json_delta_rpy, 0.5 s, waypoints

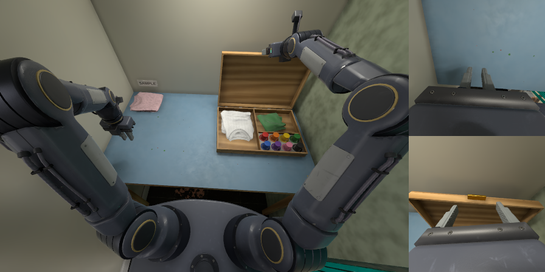R 744 -240 380, 87 3 -50, 12 -98 14, 90. L 400 382 142, 0 0 -100, 3 -100 0, 22. Base. Head 5 55. Camera 45 7 709, 57 5 -82, 9 -100 0

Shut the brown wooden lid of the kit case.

{"right": {"position": {"x": 40.5, "y": 2.0, "z": -16.0}, "rotation": {"roll": -0.3, "pitch": 3.0, "yaw": 0.0}, "grip": 0.78}, "left": {"position": {"x": 0.2, "y": 0.1, "z": -0.2}}, "head": {"pan": -0.1, "tilt": 0.0}}
